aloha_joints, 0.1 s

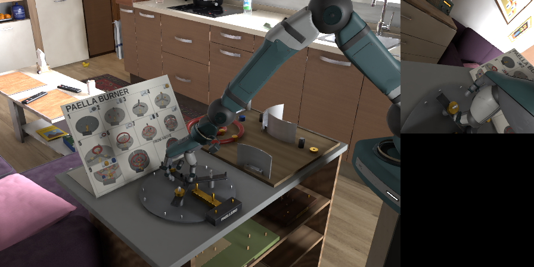R joints 22 37 107 -2 0, 608 -206 108, 0 0 -100, 93 -37 0, 27, tips 15 17 124, 15 76 126, 6 43 74. Torso joints 653. Base. Camera 778 742 751, -21 -86 -46, -97 23 1
[0.385, 0.653, 1.874, -0.037, -0.003, 0.29, 0.015, 0.017, 0.124, 0.015, 0.076, 0.126, 0.006, 0.043, 0.074, 0.653, 0.000, 0.000, 0.000]

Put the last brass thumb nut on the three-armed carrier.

[0.415, 0.528, 1.936, 0.034, -0.004, 0.28, 0.015, 0.017, 0.124, 0.015, 0.076, 0.126, 0.006, 0.043, 0.074, 0.653, 0.000, 0.000, 0.000]
